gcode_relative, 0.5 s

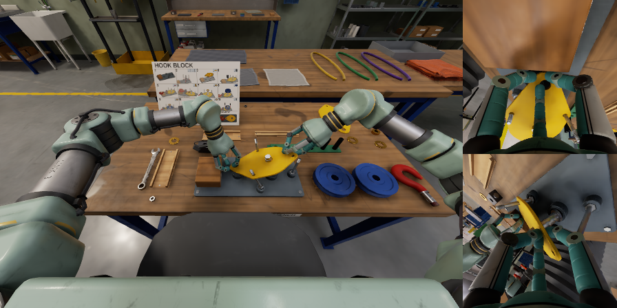R 469 -197 948, -3 65 -76, -90 -35 -26, 1, tips 0 -3 144, 10 11 147, -7 1 145. L 460 8 870, -16 -30 -94, 87 41 -28, 17, tips 0 18 145, 13 -7 144, -14 -8 144. Base. Head 0 50. Camera 104 -1 1366, 64 0 -77, 0 -100 0

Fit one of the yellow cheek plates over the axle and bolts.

T1 G91 G1 X0.0 Y0.0 Z0.0 A0.0 B0.0 C0.0 S55.4
T2 G91 G1 X2.0 Y-4.4 Z-13.1 A0.7 B0.4 C0.7 S24.8
T2 M100 (thumb) 0.0 10.4 6.4
T2 M100 (index) 15.8 -9.3 9.2
T2 M100 (middle) -14.6 -8.5 8.9
